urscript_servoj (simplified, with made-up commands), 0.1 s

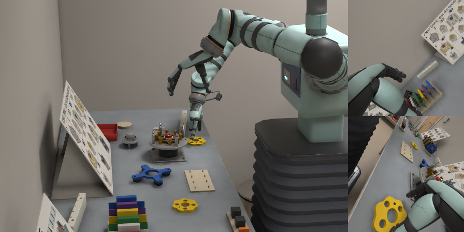R joints 38 92 -80 107 145 -26 -80, 325 -368 41, 0 0 -100, 43 90 0, 56, tips 13 -9 104, 13 83 106, 6 37 62. L joints 100 88 -70 126 110 -91 91, 437 239 405, 0 0 -100, -100 0 0, 81, tips 13 10 103, 18 -89 104, 3 -90 105. Torso joints 306. Base. Camera 643 1691 859, -11 -93 -34, -99 11 0
right: servoj([0.6633, 1.6055, -1.3919, 1.8755, 2.5258, -0.4613, -1.3963])
right: rq_move(77)
right: set_thumb([0.013, -0.009, 0.104])
right: set_index([0.013, 0.083, 0.106])
right: set_middle([0.006, 0.037, 0.062])
left: servoj([1.7397, 1.5412, -1.2251, 2.1992, 1.9243, -1.5958, 1.5892])
left: rq_move(0)
left: set_thumb([0.013, 0.010, 0.103])
left: set_index([0.018, -0.089, 0.104])
left: set_middle([0.003, -0.090, 0.105])
set_torso([0.306])
set_base([0.000, 0.000, 0.0000])

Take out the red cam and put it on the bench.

right: servoj([0.6651, 1.6105, -1.3890, 1.8780, 2.5298, -0.4691, -1.3921])
right: rq_move(76)
right: set_thumb([0.013, -0.008, 0.104])
right: set_index([0.012, 0.086, 0.105])
